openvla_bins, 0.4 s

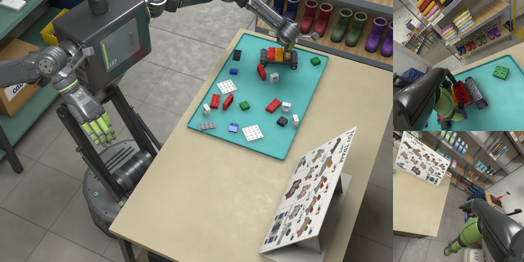R -276 -12 1374, 2 62 78, 75 51 -43, 96, tips 15 -12 123, 21 106 124, 4 106 125, -13 107 122, -28 104 102. L 387 -334 2093, 3 62 79, -13 78 -61, 30, tips 16 -17 108, 16 -78 109, 6 -44 63, -10 -42 56, -22 -42 51. Base. Camera 2323, -3 -62 -78

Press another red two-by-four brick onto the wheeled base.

128 128 128 128 128 128 255 128 128 128 128 128 128 128 128 128 128 128 128 128 128 128 125 131 130 128 129 130 39 128 129 128 128 127 128 128 128 128 128 128 128 128 128 128 128 128 128
